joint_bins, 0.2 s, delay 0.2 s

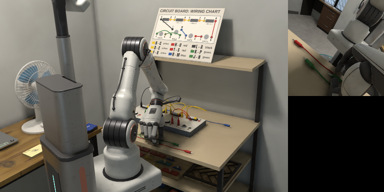R joints -32 28 111 -38 107 153, 362 132 751, -8 -19 -98, -87 -47 17, 8, tips 25 46 154, 25 88 157, 9 62 105, -14 57 94, -31 55 85. Torso joints 380. Camera -537 -967 1519, 56 75 -34, 79 -61 -5

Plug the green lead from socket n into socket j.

128 132 121 126 132 126 15 128 127 129 128 128 128 128 128 128 128 128 128 128 128 128 128
